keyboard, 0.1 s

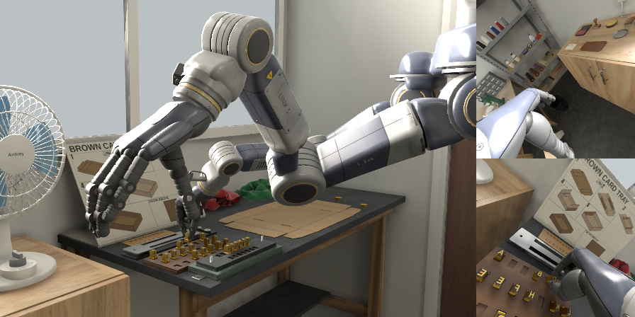R -127 358 1187, -2 100 2, -74 -2 67, 0, tips 15 36 124, 16 57 125, 6 43 72, -9 40 63, -21 39 57. L -106 143 541, 0 100 0, 85 0 52, 96, tips 15 12 123, 21 -106 124, 4 -106 125, -13 -107 122, -28 -104 102. Base. Camera 406, 0 13 99, 100 -1 0

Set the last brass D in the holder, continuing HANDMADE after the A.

R> d7 r8 s7 middle 0 0 -1 little 0 1 -2
